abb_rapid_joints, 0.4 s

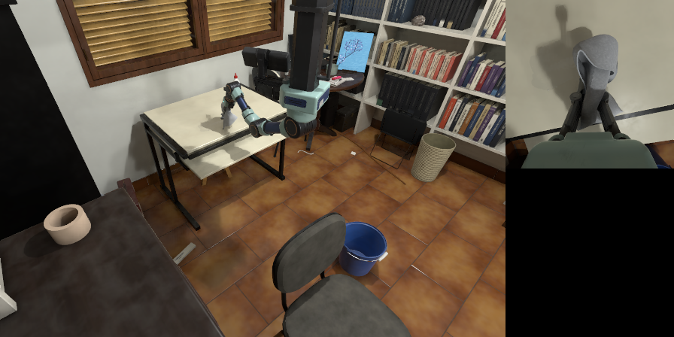R joints 25 56 70 0 -97 -168, 630 -289 841, 44 -20 -87, -57 -81 -11, 7. Torso joints 20. Base. Camera -388 1108 1719, 40 -67 -62, -87 -50 -1
MoveAbsJ [24.8,56.0,70.4,0.4,-97.4,-167.9], vmax, fine, tool0;
g_MoveTo 6.8;
Set_torso [19.8];
Set_base [0.0,0.0,0.0];

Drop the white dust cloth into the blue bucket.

MoveAbsJ [32.8,55.9,72.1,-0.1,-99.1,-168.0], vmax, fine, tool0;
g_MoveTo 4.4;
